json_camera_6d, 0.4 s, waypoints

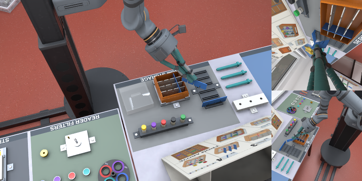R 203 -46 989, 69 65 32, -53 16 84, 2. Camera 924, -6 -54 -84
{"arm": {"position": [0.203, -0.046, 0.989], "rotation": [-0.491, 0.746, -0.449, -0.528, 0.155, 0.835], "gripper": 0.002}}

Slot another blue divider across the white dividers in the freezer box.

{"arm": {"position": [0.161, -0.055, 1.000], "rotation": [-0.820, 0.500, -0.279, -0.337, -0.028, 0.941], "gripper": 0.000}}
